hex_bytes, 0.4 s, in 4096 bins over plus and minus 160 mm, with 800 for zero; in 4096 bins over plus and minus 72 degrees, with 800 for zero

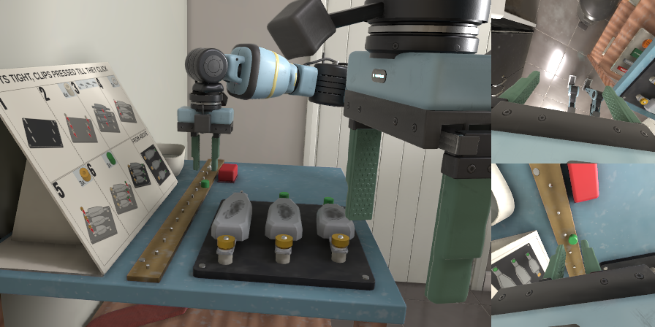R -78 244 909, 0 100 0, 100 0 -9, 28. L 106 120 277, 0 100 0, -16 0 99, 110. Base. Camera 303, 1 25 97, 100 -3 0

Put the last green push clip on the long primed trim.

80480195D800800800BED800800800800800800000800800800
